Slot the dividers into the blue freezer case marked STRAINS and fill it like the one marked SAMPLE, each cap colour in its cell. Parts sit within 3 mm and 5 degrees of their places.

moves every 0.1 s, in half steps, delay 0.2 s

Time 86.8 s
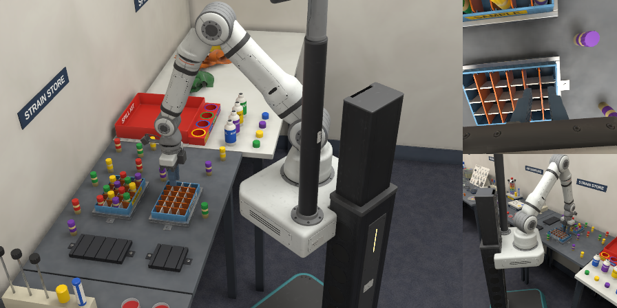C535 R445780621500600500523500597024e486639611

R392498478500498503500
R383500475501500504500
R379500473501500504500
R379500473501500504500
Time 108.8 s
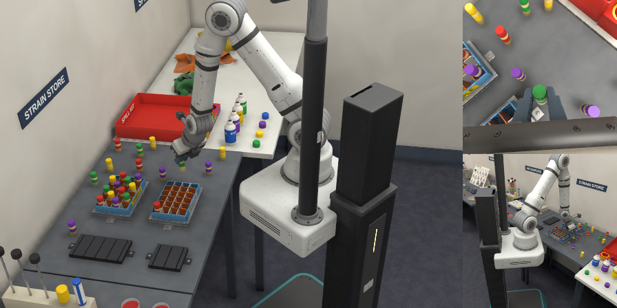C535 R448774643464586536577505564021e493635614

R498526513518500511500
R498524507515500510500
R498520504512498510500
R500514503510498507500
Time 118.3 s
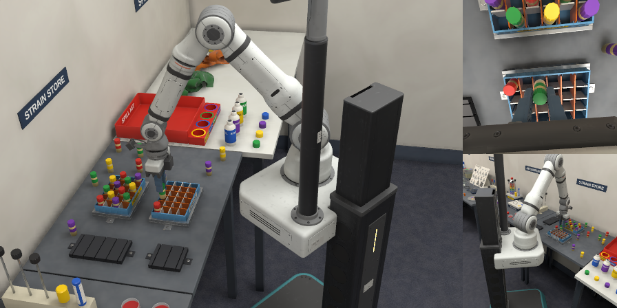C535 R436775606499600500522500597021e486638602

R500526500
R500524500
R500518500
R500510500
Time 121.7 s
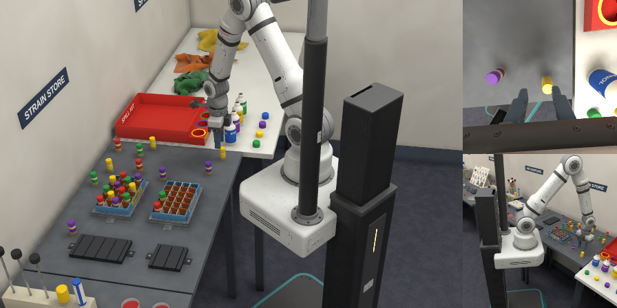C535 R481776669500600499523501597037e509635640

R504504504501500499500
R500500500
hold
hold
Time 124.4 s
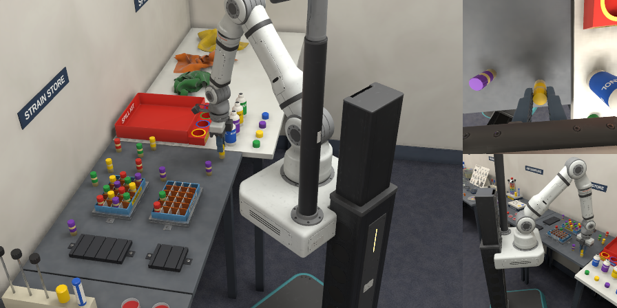C535 R482782671500600500523500597021e506639645

R435424421
R425440411
R421460407
R420482405499500501500
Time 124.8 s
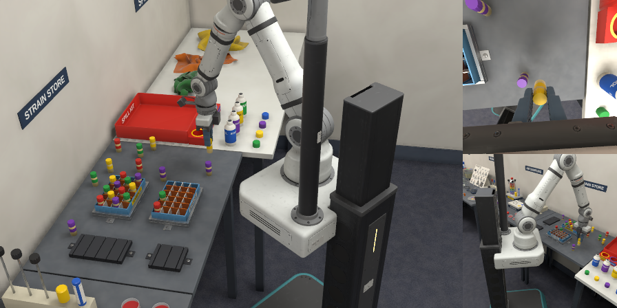C535 R470767657501600501523499597021e509630630

R420496405
R420510405
R421522407
R431538417
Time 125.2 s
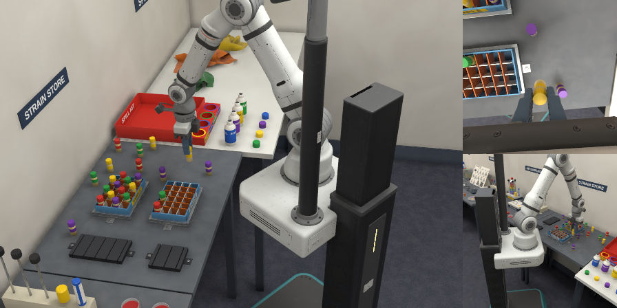C535 R454763638501600501523499597021e504629617

R442546431
R458540452
R476526471
R491512487
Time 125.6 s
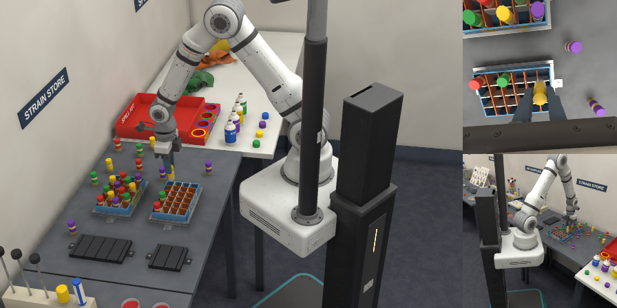C535 R442770623501600501523499597021e492635610

hold
hold
hold
R500504500
R500510500501498501500
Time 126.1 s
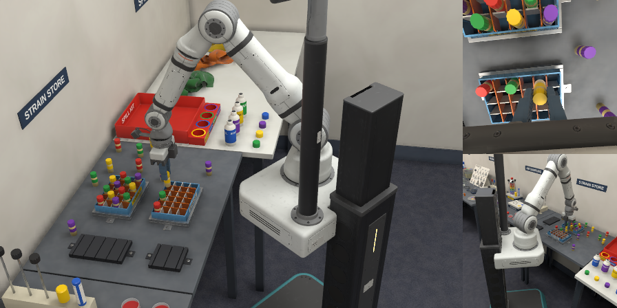C535 R438773619500600500523500597021e488637609

R500516500
R500522500
R500526500
R500530500
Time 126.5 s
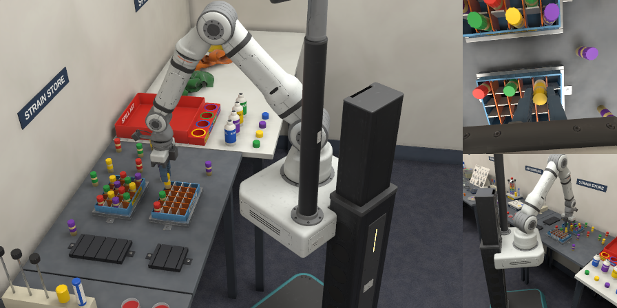C535 R438776619500600501522499597021e487638609

R501528501
R500524500
R500516500
R500510500
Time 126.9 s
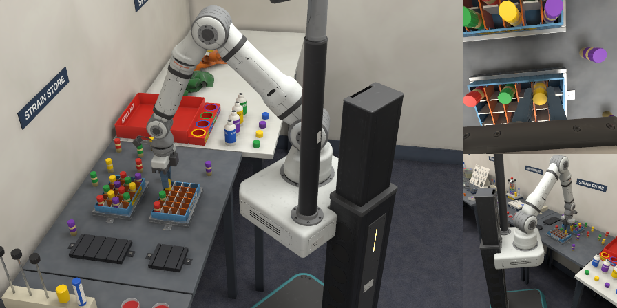C535 R438782619500600501522499597021e483642610

hold
hold
R500502500500500500516
hold
hold
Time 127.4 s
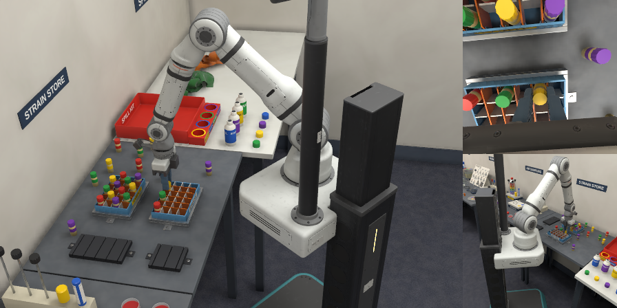C535 R438783619500600501522499597021e481643610

hold
hold
hold
R500498500
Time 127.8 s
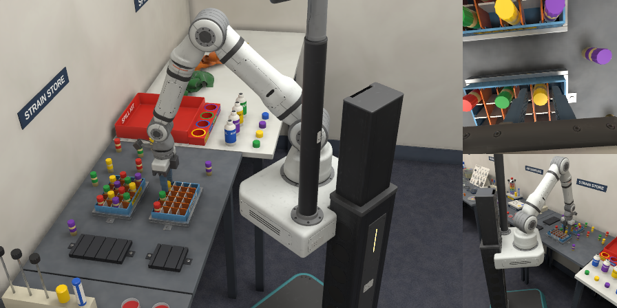C535 R438784619500600501522499597037e481644610

R500488500
R500474500
R499456501
R493442507
R475446518
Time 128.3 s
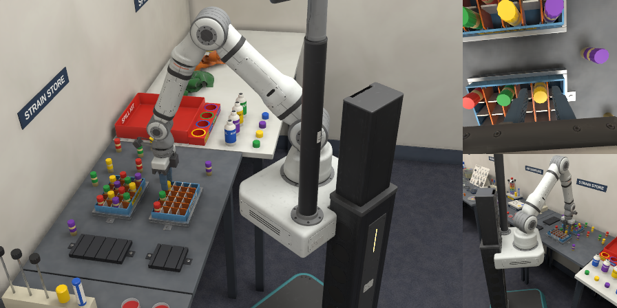C535 R438781619500600501522499597037e483642610

R458462531
R433482549
R416494562
R406500569
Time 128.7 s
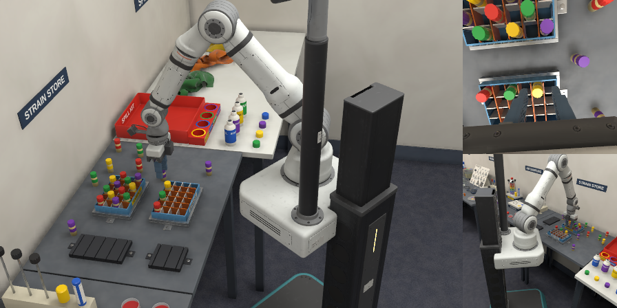C535 R435772622499600501522500597037e487638610

R403502572500502500500
R401502573
R401502573
R400508571500500500500
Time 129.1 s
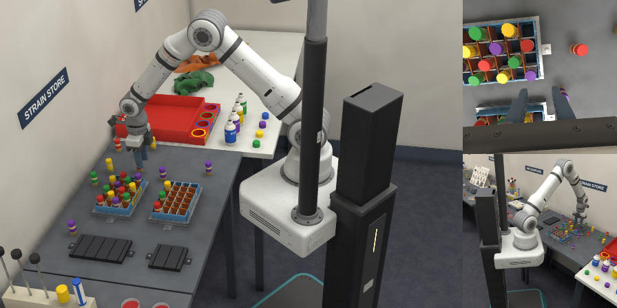C535 R414770637500600500523500597037e479648617

R401518570
R413534562
R429542553
R449536536
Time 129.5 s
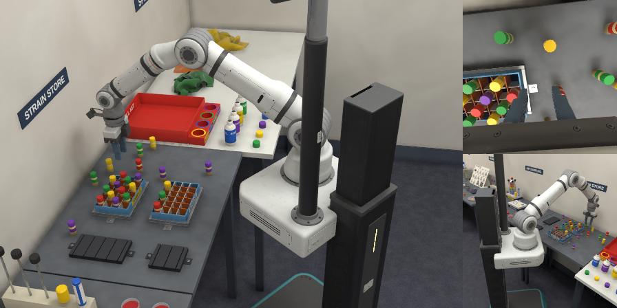C535 R394772652501600500523500597037e468666625

R468526521
R485512511
hold
hold
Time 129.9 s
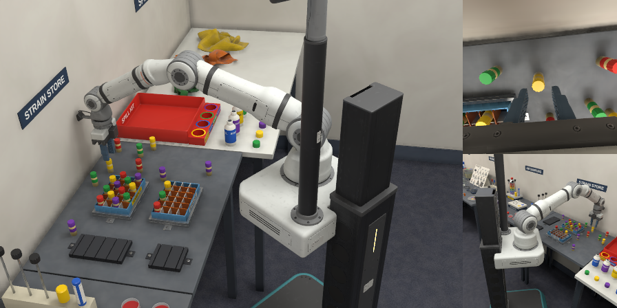C535 R382779660501600500523500597037e461683630

hold
hold
R497504497
R497512494
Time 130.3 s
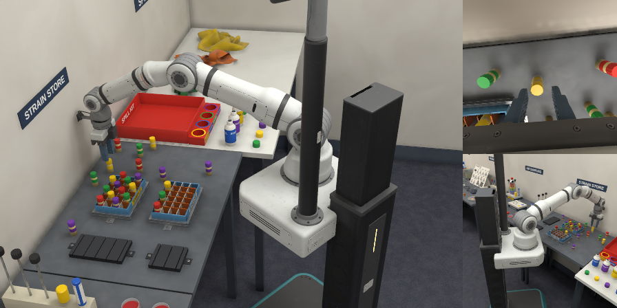C535 R381780661500600500523500597037e461684630

R497522494
R499528496
R499526496
R500518497
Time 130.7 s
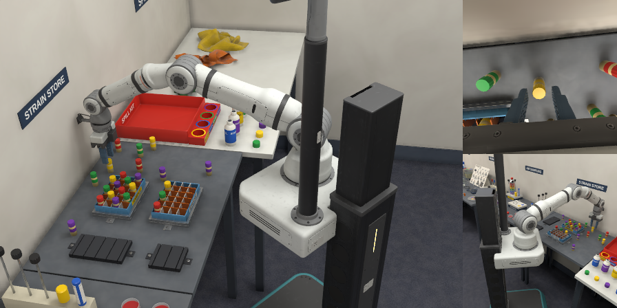C535 R381783660500600500523500597037e460686630

hold
hold
hold
R500500500500500500479
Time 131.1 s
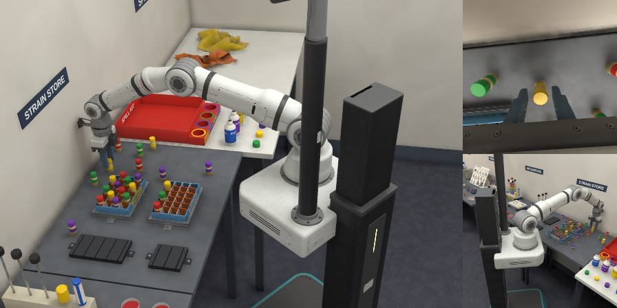C535 R381786660500600500523500597037e459688630

hold
hold
hold
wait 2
R500498500
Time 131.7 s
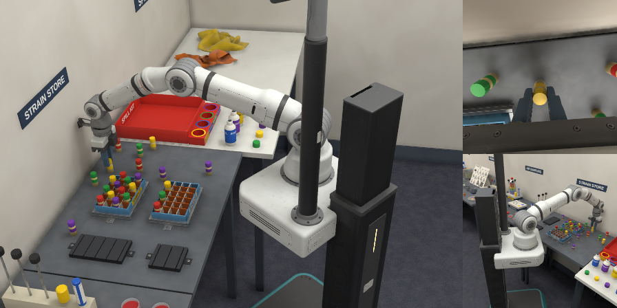C535 R381786660500600500523500597021e459688630

R500494500500500500493
R501488499
R504478496
R515462484
R529438467500500500504
R550422448
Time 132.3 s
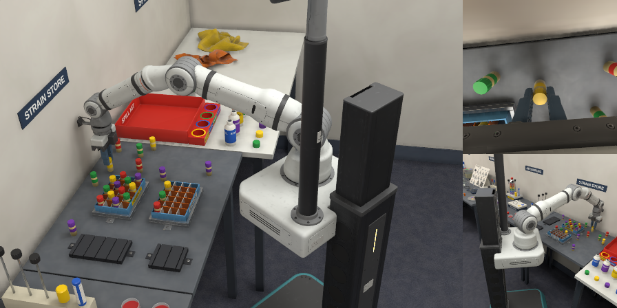C535 R381784659500600500523500597021e460686630

R568416429
R581430417
R585450410
R588472410
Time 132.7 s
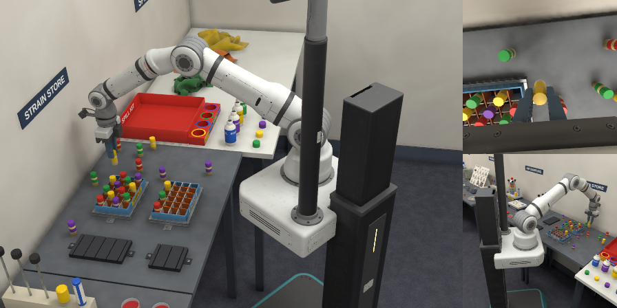C535 R389772651500600500523500597021e467665624

R587488408
R588498407
R588500407
R588500410
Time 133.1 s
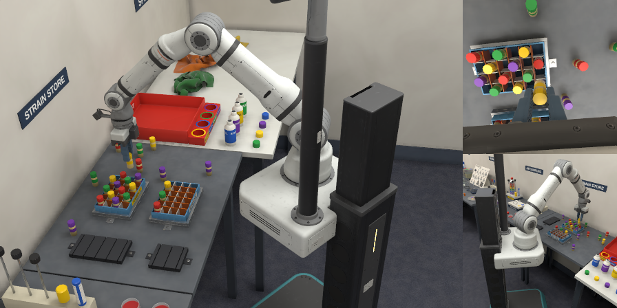C535 R406763633500600500523500597021e479646613

R588500410
R581506414
R569514425
R554528444
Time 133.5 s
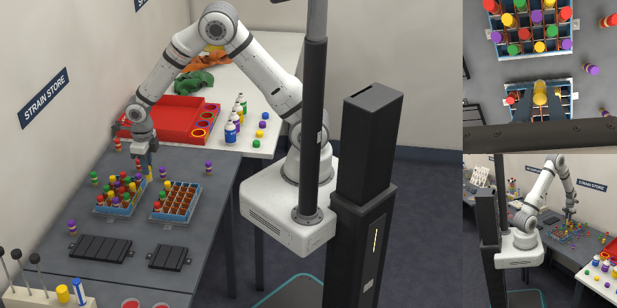C535 R427763611500600501523500597021e489636604

R537542463
R519544479
R506534492499500501500
R501518499
